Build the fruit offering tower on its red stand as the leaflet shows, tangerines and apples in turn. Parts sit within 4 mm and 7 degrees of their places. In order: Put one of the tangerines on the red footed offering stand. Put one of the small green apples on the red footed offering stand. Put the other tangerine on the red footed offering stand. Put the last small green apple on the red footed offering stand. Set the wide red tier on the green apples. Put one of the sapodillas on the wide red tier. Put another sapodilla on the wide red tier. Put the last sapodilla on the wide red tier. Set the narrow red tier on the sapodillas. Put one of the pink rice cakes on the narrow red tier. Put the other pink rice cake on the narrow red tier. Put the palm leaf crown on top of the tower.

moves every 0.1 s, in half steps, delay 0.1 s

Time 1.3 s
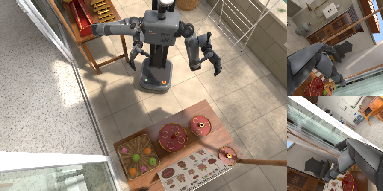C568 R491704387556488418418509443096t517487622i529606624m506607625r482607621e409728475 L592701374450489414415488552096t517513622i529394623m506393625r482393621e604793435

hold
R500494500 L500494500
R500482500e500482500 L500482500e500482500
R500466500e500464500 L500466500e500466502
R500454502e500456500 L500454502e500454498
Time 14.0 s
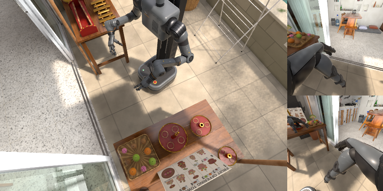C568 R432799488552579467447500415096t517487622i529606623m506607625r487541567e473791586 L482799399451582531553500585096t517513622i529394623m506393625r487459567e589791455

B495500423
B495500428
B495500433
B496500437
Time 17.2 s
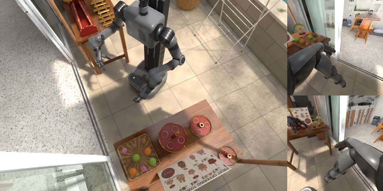C568 R412799440559579482471500404096t517487622i529606623m506607625r487541567e429791553 L484799368445582517529500596096t517513622i529394623m506393625r487459567e570791449

B534503580
B533503580
B532503577
B531503575
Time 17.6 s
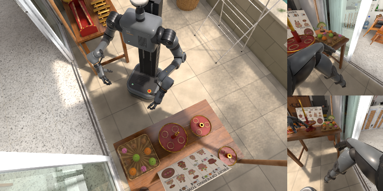C568 R422799406562579498496500400096t517487622i529606623m506607625r487541567e410791520 L510799355443582503504500600096t517513622i529394623m506393625r487459567e573791454

B530503571
B529503568
B527502563
B525502559
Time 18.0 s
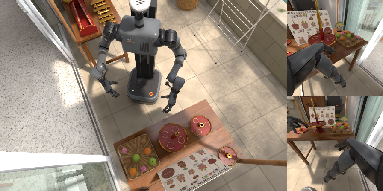C568 R439799379561579512518500402096t517487622i529606623m506607625r487541567e402791486 L536799349443582490482500598096t517513622i529394623m506393625r487459567e575791460

B523502555
B521502551
L500500500 B519502544
L498500500 B516502538
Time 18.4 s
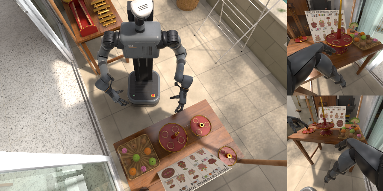C568 R455799362558579522535500406096t517487622i529606623m506607625r487541567e400791460 L556799348446582480465500594096t517513622i529394623m506393625r487459567e576791465

R498500502 B513501532
B511501526
R498498502 B508501520
L500500500 B505501514
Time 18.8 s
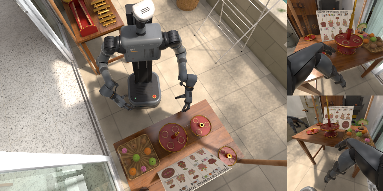C568 R465799354555579527543500410096t517487622i529606623m506607625r487541567e402791445 L567799349448582475457500590096t517513622i529394623m506393625r487459567e575791467

R498500500 L498500498 B503501508
B505501506
B514501510
R500500498 B528502515
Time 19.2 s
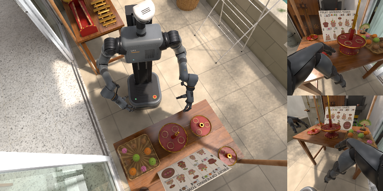C568 R467799351555579528546500411096t517487622i529606623m506607625r487541567e402791440 L569799349449582474454500589096t517513622i529394623m506393625r487459567e575791467

B541502516
B551501515
B556501518
L500500500 B557501521
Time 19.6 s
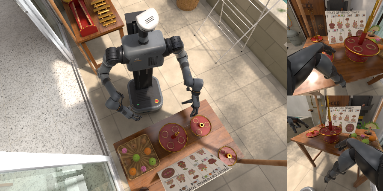C568 R481799326552579533553500415096t517487622i529606623m506607625r487541567e408791409 L583799333451582469446500584096t517513622i529394623m506393625r487459567e578791452

R502498502 B555501522
B550500519
R500500502 B540500514
B527499508
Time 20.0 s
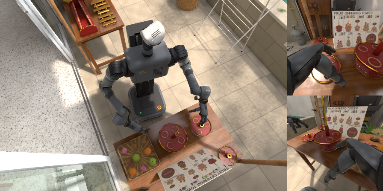C568 R495800304549579537560501420096t517487622i529606623m506607625r487541567e416791381 L596800319454582466440499580096t517513622i529394623m506393625r487459567e582791437

B513499502
hold
hold
hold
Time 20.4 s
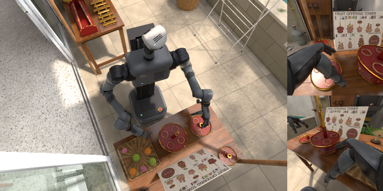C568 R495799302549579537559500420096t517487622i529606623m506607625r487541567e417791378 L596799316454582466440500580096t517513622i529394623m506393625r487459567e583791434

hold
hold
hold
hold
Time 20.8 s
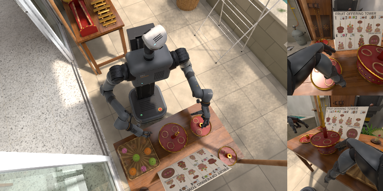C568 R496799301549579537560500420096t517487622i529606623m506607625r487541567e417791378 L597799316454582466440500580096t517513622i529394623m506393625r487459567e583791434

hold
hold
R493502485500508500500t500501500i500499500m500499500 L513494487500502500500 B500500500
R485504467498516500500t500506502i499494501m500493500 L526488474500506500500
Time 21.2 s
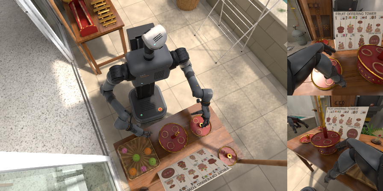C568 R496799301550579537559500419096t517487622i529606623m506607625r487541567e417791378 L597799316454582466440500580096t517513622i529394623m506393625r487459567e583791435

R479508452496524498500t500512502i499489501m500488500 L540484458500508498500
R475510442496530498500t500514502i499486501m500488500 L549480449500510498500
R472510438496532498500t500511500i499488500m500488500 L549478449500510498500
R470508439494534501500t500509499i500495500m500495500 L542480456500508498500
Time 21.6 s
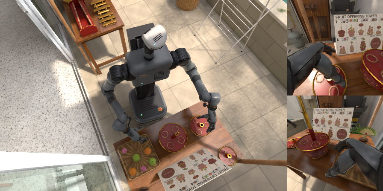C568 R491801290556579524542498409077t517500624i528592625m506595625r487541567e419792378 L606795307452582469446500584096t517513622i529394623m506393625r487459567e592790425

R470508439494534501500t500501499i500496500m500495500 L531486471
R472508438496534500500t500501500i500499500m500499500 L518492482500502500500
R472510438496534500500t500505500i500496500m500496500r500500499 L509496491
R472510438494534501500t500502500i500499500m500498500r500499500 L506496495
